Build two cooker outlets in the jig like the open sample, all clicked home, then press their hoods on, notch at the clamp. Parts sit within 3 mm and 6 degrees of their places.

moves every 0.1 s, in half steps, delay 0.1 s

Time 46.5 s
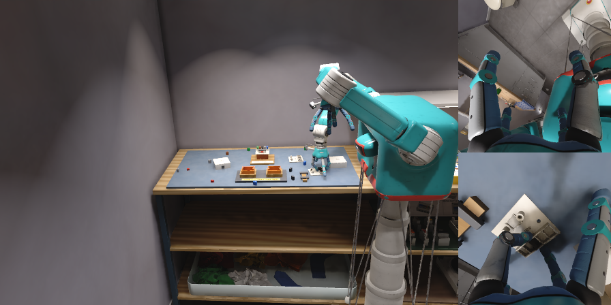C522 R608712692500600500600500502022t500486622i594500610m500522624r408500613e648607723 L588613567494587450510550586126t500573623i573500623m500427623r427500623e579565523

R469432500500472500500t500510494i495500504m500484492r504500503
R440422503500450500500i495500504m500485493r505500503
R413438506500432500500t500511494i494500504
R395462505500420500500i494500504
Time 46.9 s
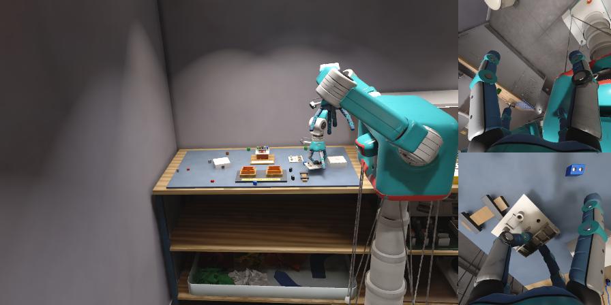C522 R602700692500600500597500523019t500487622i588500615m500519623r413500616e650602723 L588613567494587450510550586126t500573623i573500623m500427623r427500623e579565523

R389478506500416500500i494500503r504500502e423514488
R391484506500416502500i495500503r505500503e422514483
R391486506500416502500e422520480
R391490506500418502500i495500502r505500502e421528475
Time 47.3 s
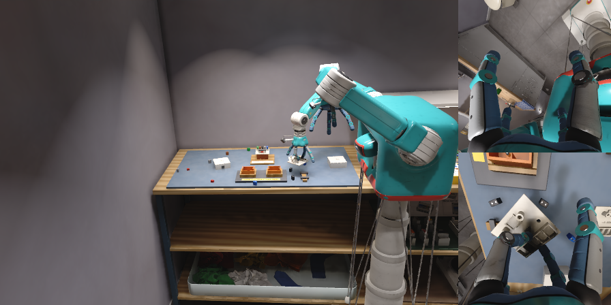C522 R578694694500600500567500574019t500487622i582500619m500519623r418500619e635604721 L588613567494587450510550586126t500573623i573500623m500427623r427500623e579565523

R393494505500428502500
R404502505500442500500
R432512504500460500500i498500501r502500501
R461516503502476502500
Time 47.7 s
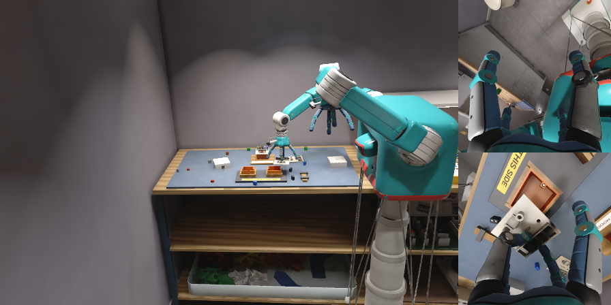C522 R555694695501600500521500598019t500487622i577500621m500519623r423500621e618611715 L588613567494587450510550586126t500573623i573500623m500427623r427500623e579565523

R487510504502490502500
hold
hold
R502498498
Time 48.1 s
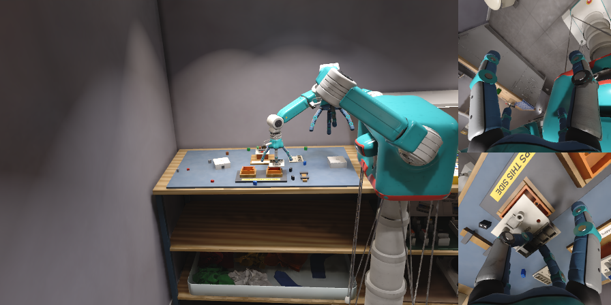C522 R550696696500600500510500600019t500487622i576500622m500519623r425500622e614613713 L588613567494587450510550586126t500573623i573500623m500427623r427500623e579565523

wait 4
R502498498
hold
hold
hold
R494498491
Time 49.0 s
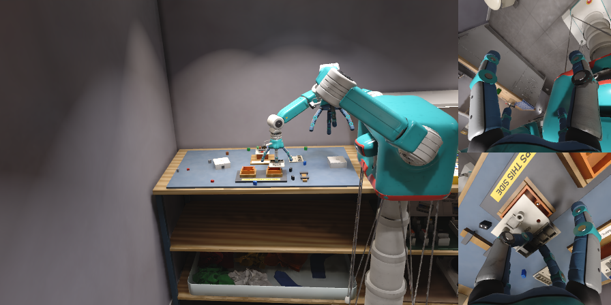C522 R550696696500600500510500599019t500487622i576500622m500519623r425500622e614613713 L588613567494587450510550586126t500573623i573500623m500427623r427500623e579565523

R487500483
R483500481500502498500
R483502483
R490508488
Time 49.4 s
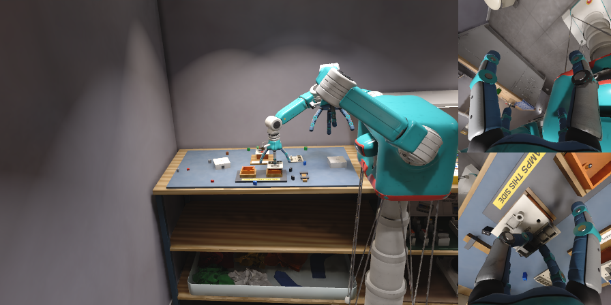C522 R547697693501600500511499599019t500487622i576500622m500519623r425500622e611615711 L588613567494587450510550586126t500573623i573500623m500427623r427500623e579565523

R499512496
R502512500
R502508500
hold
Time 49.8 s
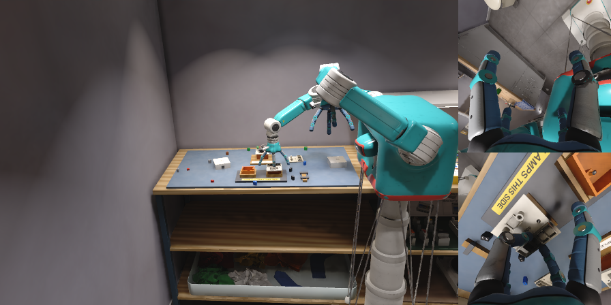C522 R546700692501600500511499599019t500487622i576500622m500519623r425500622e609616709 L588613567494587450510550586126t500573623i573500623m500427623r427500623e579565523

hold
R502498500t500506497m500493497
Rt500499500m500499500
Rt500498500m500501500
Rt500497500m500503500
R502498500t500498500m500503500
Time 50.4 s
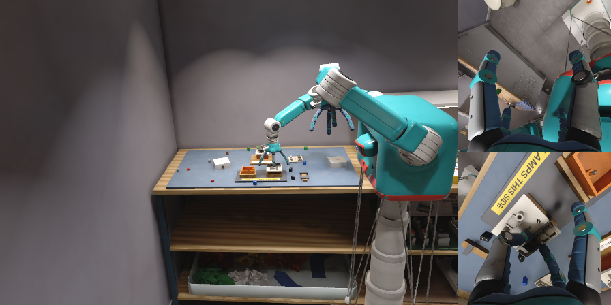C522 R546700692501600501511499599021t500485623i576500622m500520623r425500622e609617709 L588613567494587450510550586126t500573623i573500623m500427623r427500623e579565523

Rt500498500m500503500
hold
R502494500m500502500
R504476503500504500500t500499500m500502500
R508458510500510500500t500495500i506500497m500502500r494500497
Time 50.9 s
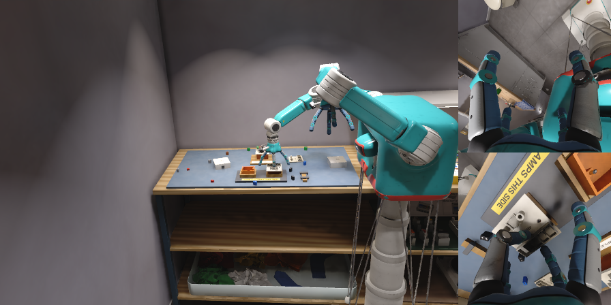C522 R546699692501600500511499599027t500483622i576500622m500523623r425500622e609617709 L588613567494587450510550586126t500573623i573500623m500427623r427500623e579565523

R534456539500530500500t500494500i512500494m500500501r488500494
R558468570500552500500t500495501i514500492r488500493
R573488587500570500500i513500491r489500493
R575506589500582500500i509500493r494500495
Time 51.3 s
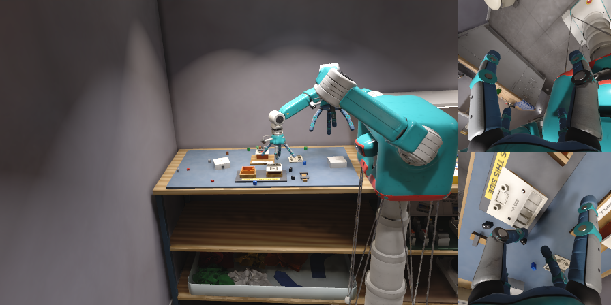C522 R555692702501600500539499592033t500477623i588500615m500524623r413500616e618611714 L588613567494587450510550586126t500573623i573500623m500427623r427500623e579565523

R571514586500586500500i507500494r494500495
R570514586500586500500
R573514589502586500500m500501500e554484516
R575516589502584500500i503500497e551482511
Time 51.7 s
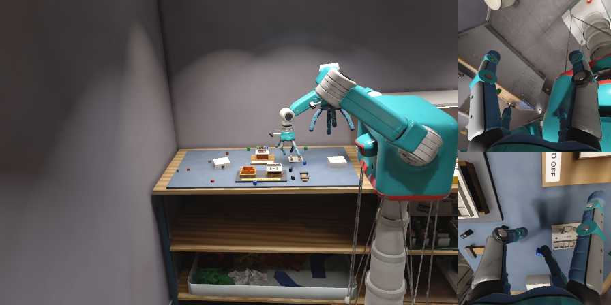C522 R571695721501600500586500550034t500477623i593500611m500523623r411500615e633608720 L588613567494587450510550586126t500573623i573500623m500427623r427500623e579565523

R570514584500572500500
R563514577500558500500
R548510560500540500500i502500498
R534506539500522500500
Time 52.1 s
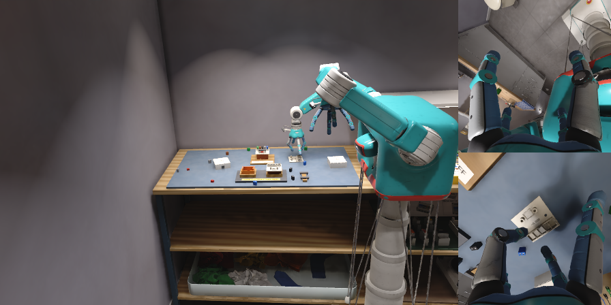C522 R586699738500600500600500502034t500477623i593500612m500524623r411500615e643605722 L588613567494587450510550586126t500573623i573500623m500427623r427500623e579565523

R517500517502510500500i502500498
R505498505i502500498
Ri502500498
Ri502500498
R500500498
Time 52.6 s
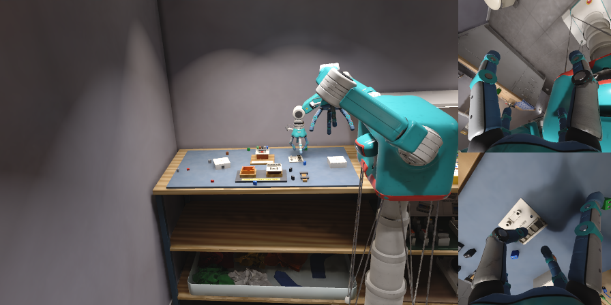C522 R588699742500600500600500495034t500477623i591500613m500524623r411500615e645605723 L588613567494587450510550586126t500573623i573500623m500427623r427500623e579565523

R500514498498498500500
R500532498i504500497
R500544498500498500500
R500546498
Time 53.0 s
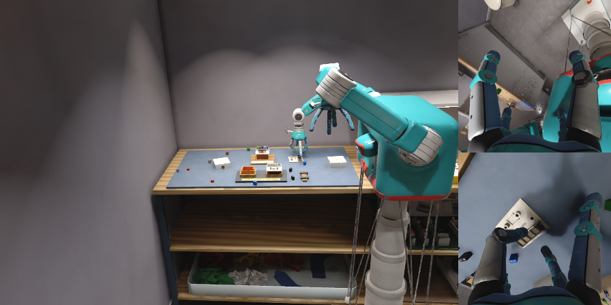C522 R588704742500600499600500496034t500477623i591500613m500524623r411500615e644607723 L588613567494587450510550586126t500573623i573500623m500427623r427500623e579565523

R502536500500498500500i503500497r496500497
R502524500t500505500i503500497m500495500r493500494
R502512500m500494500r493500494
R502504500t500505500
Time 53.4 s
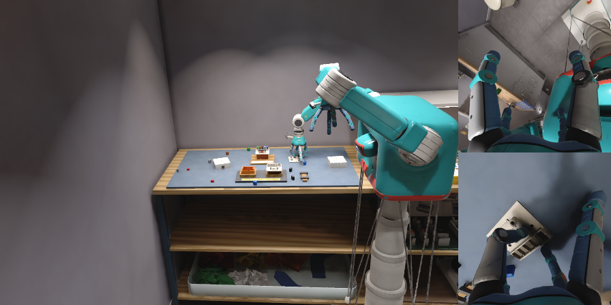C522 R588712742500600499600500497030t500479623i593500612m500523624r408500612e641612723 L588613567494587450510550586126t500573623i573500623m500427623r427500623e579565523

Rt500505500m500499499
Rt500505500m500499499
Rt500505500
Rt500505500
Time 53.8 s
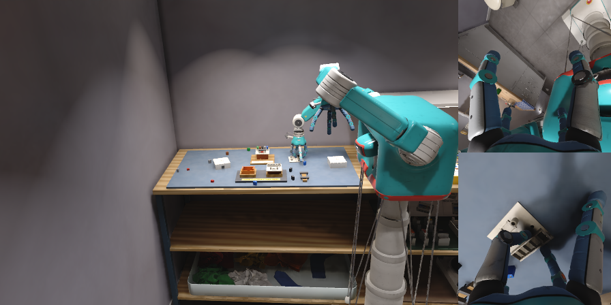C522 R588712742500600500600500497025t500484623i593500612m500522624r406500610e641612723 L588613567494587450510550586126t500573623i573500623m500427623r427500623e579565523

Rt500505500
Rt500502499m500495498
Rt500505497i502500498m500488495r500500499
Rt500509495i499500501m500482492r503500502
R504500499t500510494i496500503m500481491r505500504
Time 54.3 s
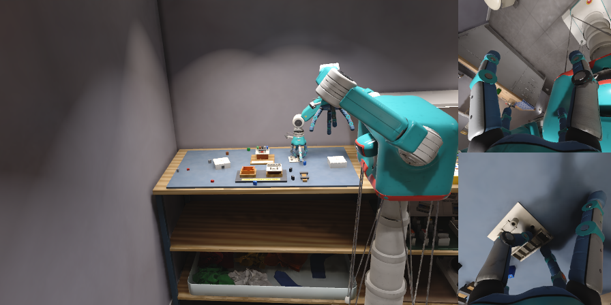C522 R588712742500600500600500497022t500486623i592500612m500522624r407500611e641612723 L588613567494587450510550586126t500573623i573500623m500427623r427500623e579565523

R505482497500496498500i495500504r505500504
R506460491500490498500i495500503r503500503
R513440464500468500500i495500503r502500502
R525438431500444500500r502500501
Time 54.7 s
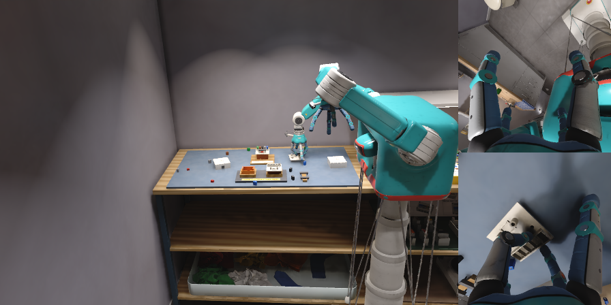C522 R589707740501600500600499503022t500487622i587500616m500522624r414500617e642610723 L588613567494587450510550586126t500573623i573500623m500427623r427500623e579565523

R530450414500428502500i494500503r502500501
R531466410498422502500
R531476410498418500500i494500503
R530480412498418500500i494500503m500481491
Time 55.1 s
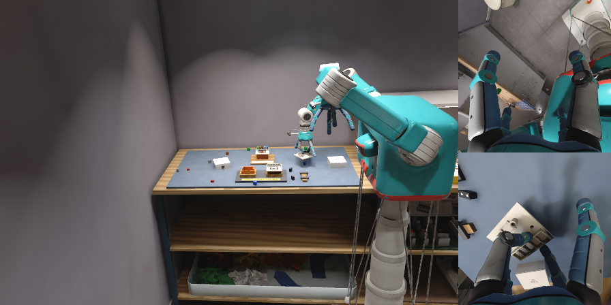C522 R595698722500600500584500555022t500487622i581500619m500522624r419500620e651601723 L588613567494587450510550586126t500573623i573500623m500427623r427500623e579565523

R531480410498418500500
R533480410500420500500
R533482410500428500500
R530482416498440500500
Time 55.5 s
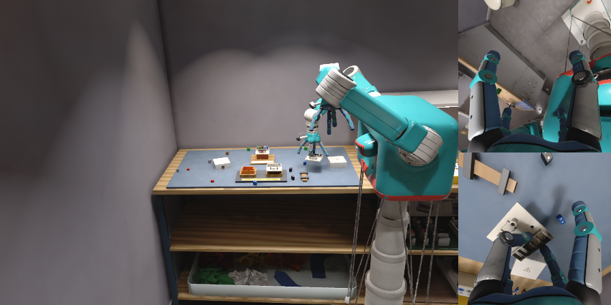C522 R601694702500600501537499593022t500487622i576500621m500522624r420500620e655598722 L588613567494587450510550586126t500573623i573500623m500427623r427500623e579565523

R522484435498458500500
R516488456498476500500
R508494477498490500500
hold
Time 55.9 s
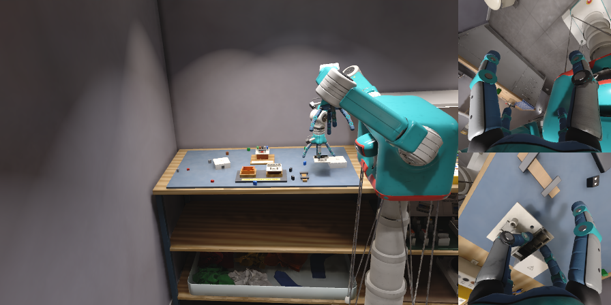C522 R605691689500600500510500600022t500487622i576500622m500522624r420500620e655598722 L588613567494587450510550586126t500573623i573500623m500427623r427500623e579565523

hold
hold
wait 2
B505500500
B514500500
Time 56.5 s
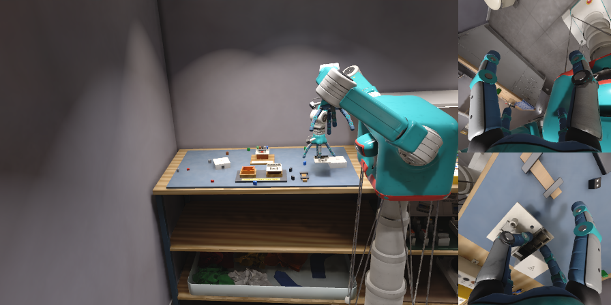C522 R605691689501600499510500600022t500487622i576500622m500522624r420500620e655598722 L588613567494587450510550586126t500573623i573500623m500427623r427500623e579565523

B524500500
B533500500
B542500500
B551500500
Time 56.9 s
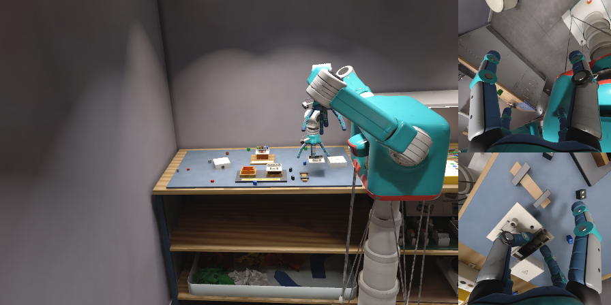C522 R595691690500600500510500600022t500487622i576500622m500522624r420500620e645598723 L579613568494587450510550586126t500573623i573500623m500427623r427500623e569565524

B557500500
B562500500
B565500500
B568500500
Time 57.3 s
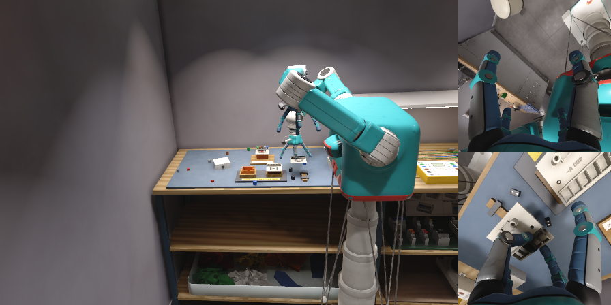C522 R571691693501600500510500600022t500487622i576500622m500522624r420500620e621598726 L554613571494587450510550586126t500573623i573500623m500427623r427500623e545565526

B569500500
B566500500
B563500500
B559500500
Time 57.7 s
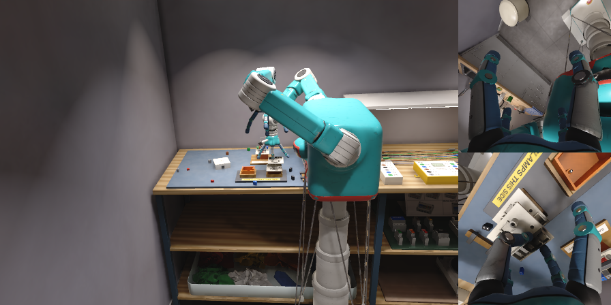C522 R542692696501600499510500600022t500487622i576500622m500522624r420500620e592598729 L525613574495587450510550586126t500573623i573500623m500427623r427500623e516565529

B553500500
B546500500
B537500500
B527500500
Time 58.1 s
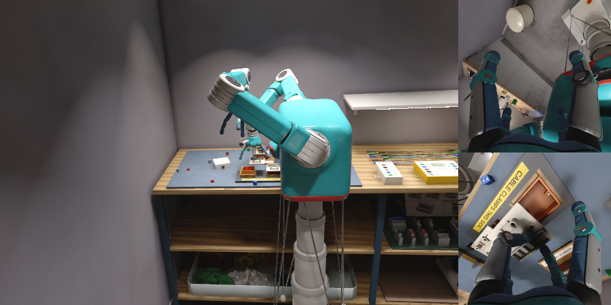C522 R519692698501600499510500600022t500487622i576500622m500522624r420500620e569598731 L502613577495587450510550586126t500573623i573500623m500427623r427500623e493565532

B518500500
R506496499
hold
hold
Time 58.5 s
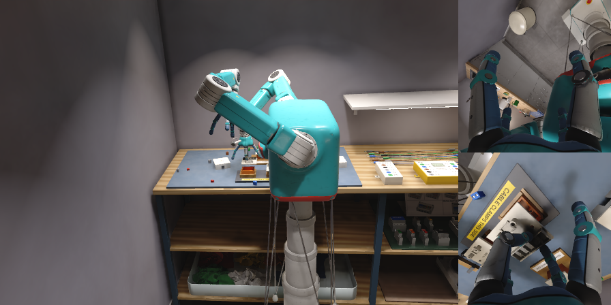C522 R510692699501600499510500600022t500487622i576500622m500522624r420500620e561598732 L494613578495587450510550586126t500573623i573500623m500427623r427500623e485565533

hold
hold
R493508493t500509496m500480490
R490520486502500498500
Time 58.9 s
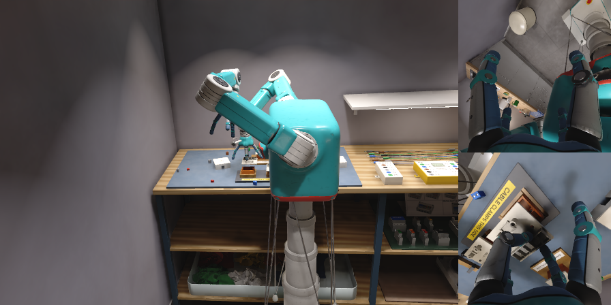C522 R511692699501600499510500600022t500487622i576500622m500522624r420500620e561598732 L494613577494587450510550586126t500573623i573500623m500427623r427500623e485565533

R489524484
R488524486
R491520492
R498516498
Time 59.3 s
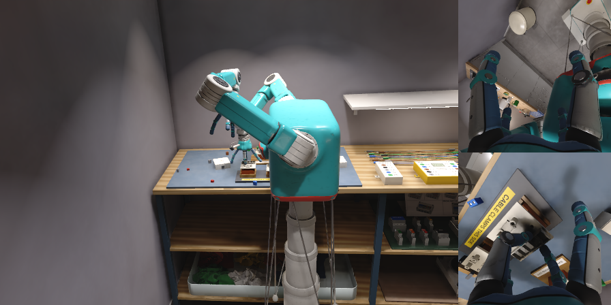C522 R508697696502600501510499600022t500486623i576500622m500521623r420500620e555603733 L494613577494587450510550586126t500573623i573500623m500427623r427500623e485565533

R502512498
R502508500
R500502500500500498500
hold
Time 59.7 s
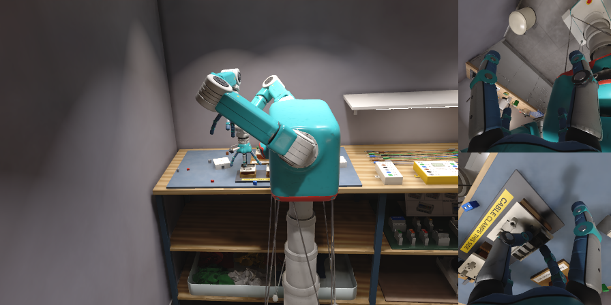C522 R508700696501600501510499600022t500486623i576500622m500521623r420500620e553605733 L494613577494587450510550586126t500573623i573500623m500427623r427500623e485565533

R502500500
hold
Rt500507496m500485493
Rt500502499m500495498r499500499
R502498500t500499500m500501500r499500500
Rt500498500m500502500
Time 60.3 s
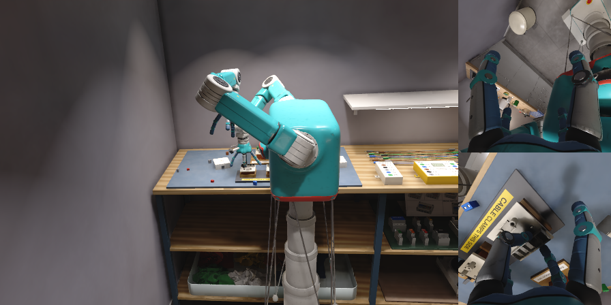C522 R508700696502600501510499600022t500486623i576500622m500521623r421500621e553605733 L494613577494587450510550586126t500573623i573500623m500427623r427500623e485565533

Rt500498500m500502500
hold
Rt500494500i504500498m500502500r497500498
Rt500493501m500499500
R500494500r498500499
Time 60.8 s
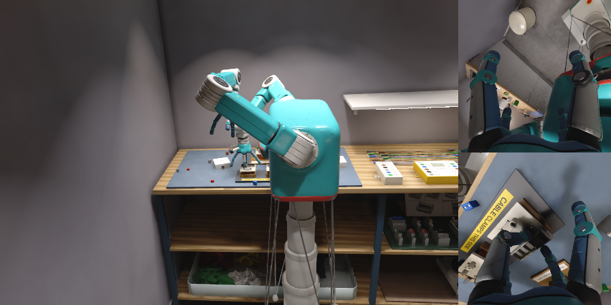C522 R508700696502600501510499600027t500484622i576500621m500524624r419500620e553605733 L494613577494587450510550586126t500573623i573500623m500427623r427500623e485565533

R500478502t500495501r500500501
R502460511500502500500t500498500i505500497r496500497
R504454545500506502500t500501500i510500494r492500494
R507458583500510502500t500505500i516500489m500495500r486500489
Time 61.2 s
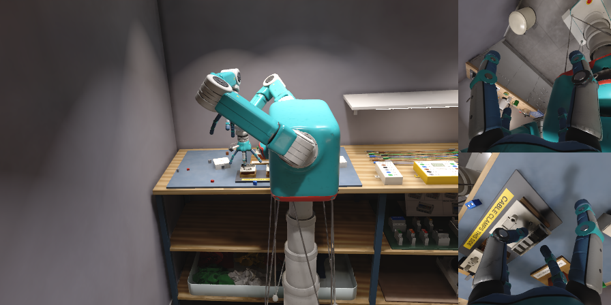C522 R508696697502600501510499599032t500477623i580500619m500522623r418500619e555602733 L494613577494587450510550586126t500573623i573500623m500427623r427500623e485565533

R509474607500514500500t500505500
R511492618500516500500t500502499m500496498r493500494
R510502620500518500500t500506497i501500499m500491496r499500499
R510502620500518500500t500503499i501500499m500496498r499500500
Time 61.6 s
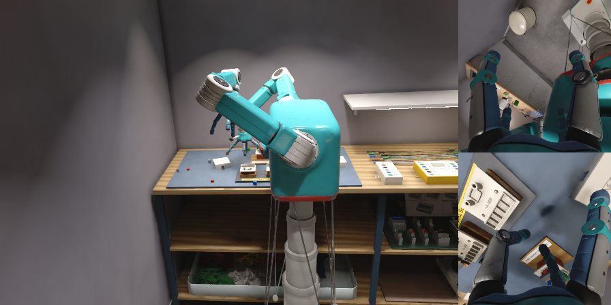C522 R510690718502600500520500598024t500481623i595500610m500518623r405500609e566595731 L494613577494587450510550586126t500573623i573500623m500427623r427500623e485565533

R510502620502520500500t500506498i498500502m500492497r502500502
R508502620502520502500t500508497i495500504m500489495r505500504
R508504620500520502500t500508496m500488494
R508504620500518500500t500495503i502500498m500507504r498500498
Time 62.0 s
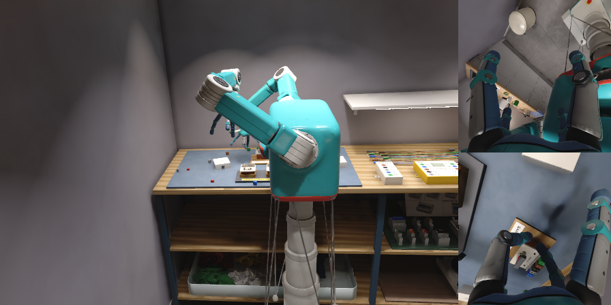C522 R512691744501600500534500594009t500488621i594500611m500510620r406500610e568594731 L494613577494587450510550586126t500573623i573500623m500427623r427500623e485565533

R510504620502518500500t500492504i505500496
R511504618502518500500
R510508610502514500500
R507514595502510502500e452546505
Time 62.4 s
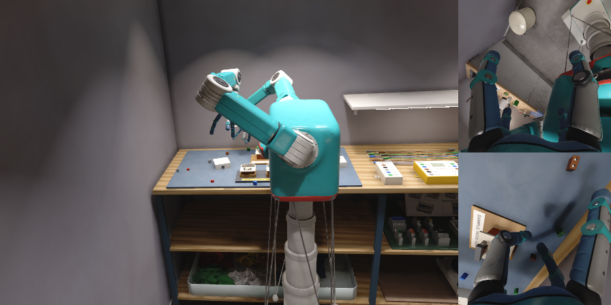C522 R515693770501600499547500588018t500484623i596500609m500515623r405500609e562600733 L494613577494587450510550586126t500573623i573500623m500427623r427500623e485565533

R506520568502508502500m500501500
R503518541502504500500
R505512519
hold
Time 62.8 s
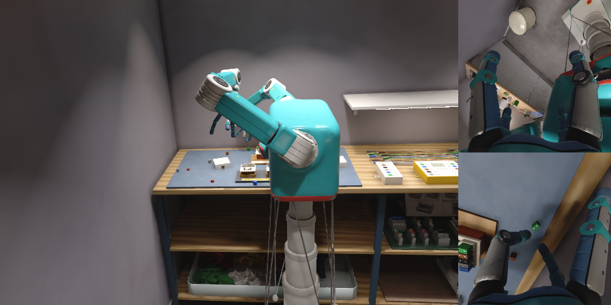C522 R516697785500600499552500585021t500483623i596500608m500517623r404500609e554610734 L494613577494587450510550586126t500573623i573500623m500427623r427500623e485565533

hold
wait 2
R500498500
R498498502
hold
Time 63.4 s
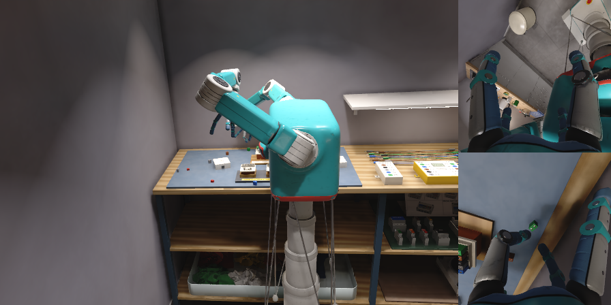C522 R516698786500600500552500585021t500483623i596500608m500517623r404500609e553611734 L494613577494587450510550586126t500573623i573500623m500427623r427500623e485565533

hold
hold
R501512494
R501530492
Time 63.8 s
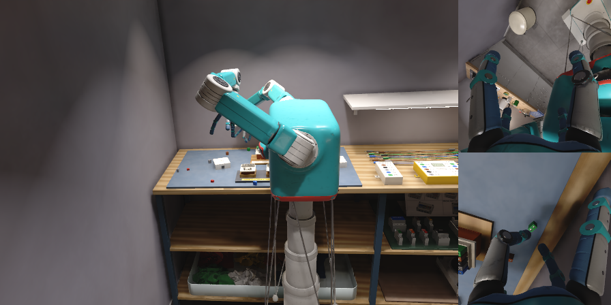C522 R516698786500600500552500585021t500483623i596500608m500517623r404500609e553611734 L494613577494587450510550586126t500573623i573500623m500427623r427500623e485565533

R501542494
R500544498500502500500
R500536498
R502524498t500504500m500496500
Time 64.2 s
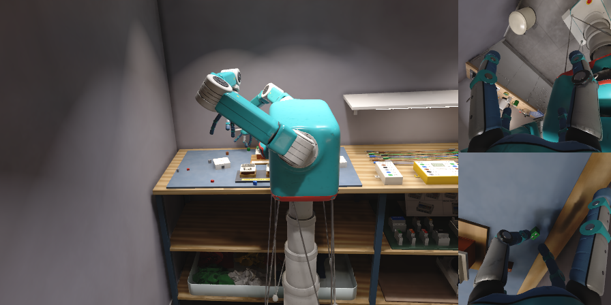C522 R516706785500600500552500585021t500483623i596500608m500517623r404500609e551616734 L494613577494587450510550586126t500573623i573500623m500427623r427500623e485565533

R502512500t500505500m500495500
R502504500t500505500m500495500
Rt500505500m500494500
Rt500505500m500494500
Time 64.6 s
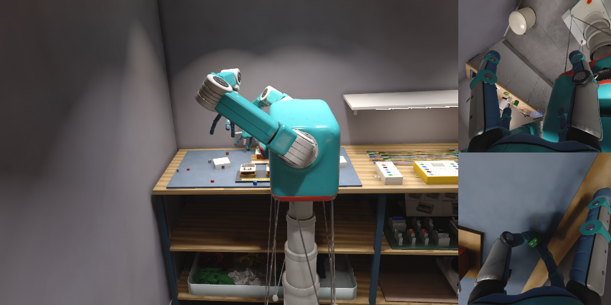C522 R516710785500600500553500585013t500487623i596500608m500513623r404500609e550619733 L494613577494587450510550586126t500573623i573500623m500427623r427500623e485565533

Rt500505500m500494500
Rt500508495m500487492r500500501
R500494500t500522483i497500502m500468473r503500502
R500476500t500532468i495500505m500458449r505500504
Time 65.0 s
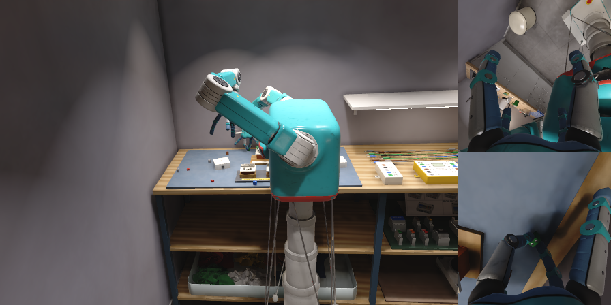C522 R516710785500600500553500585008t500490624i596500608m500511625r404500608e550619733 L494613577494587450510550586126t500573623i573500623m500427623r427500623e485565533

R501452496500504500500t500534465i495500504m500458445r505500504
R500424478500516500500t500534467i495500504m500458446r505500504
R497410453500526500500t500533468i495500504r505500504
R493424419500534500500t500532469i495500504m500457446r506500504
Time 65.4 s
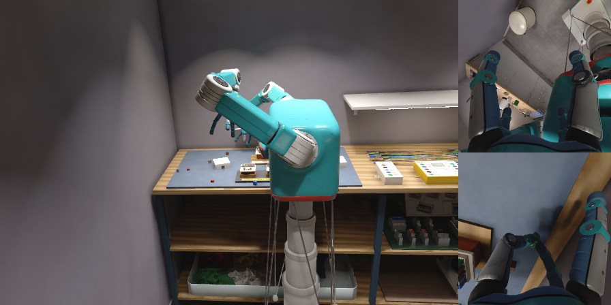C522 R515701783500600500557500582004t500492621i591500613m500509623r409500613e554611734 L494613578494587450510550586126t500573623i573500623m500427623r427500623e485565533

R489452392500538500500i494500504r506500504
R488478380500544500500i494500504r506500504
R486494375498548500500r506500503
R487498373498550500500i496500502r506500503
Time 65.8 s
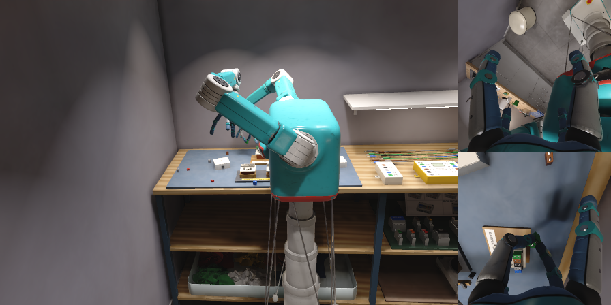C522 R513690763500600501577499563004t500492621i585500617m500509623r416500617e565597732 L494613577494587450510550586126t500573623i573500623m500427623r427500623e485565533

R489498374498552500500r506500503
R487500373500552500500
R489500374500550500500i497500502r504500502
R488500376498546500500i496500502
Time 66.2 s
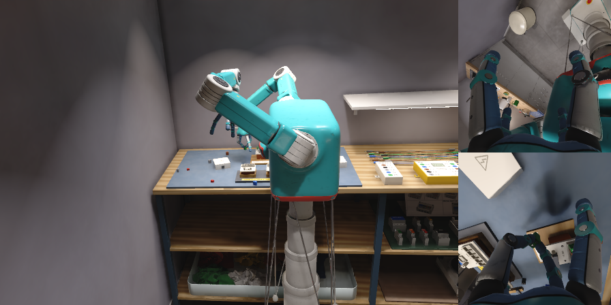C522 R509690735500600501595500531004t500492621i581500619m500509623r422500620e568594731 L494613577494587450510550586126t500573623i573500623m500427623r427500623e485565533

R488498378498544500500
R489498384500538500500i499500500
R491498397500530500500i499500500
R492498423498520500500i498500501e455516500
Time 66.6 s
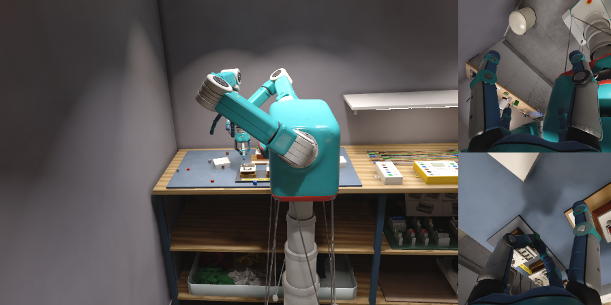C522 R506690709500600501600500500004t500492621i577500621m500509623r424500621e562597732 L494613577494587450510550586126t500573623i573500623m500427623r427500623e485565533

R495500450498512500500
R498498475
R501498492
hold
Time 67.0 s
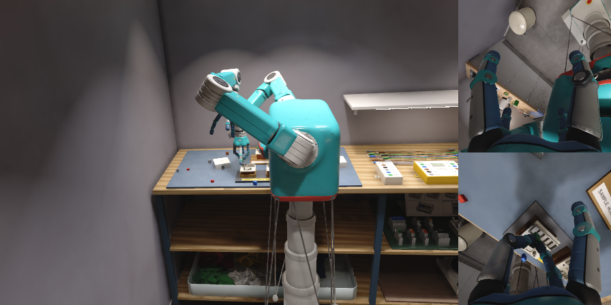C522 R504690697500600500599500490004t500492621i576500622m500509623r424500621e555600732 L494613577494587450510550586126t500573623i573500623m500427623r427500623e485565533

hold
R502504502499500494500
R502512502498500487500
R502520500498500489500
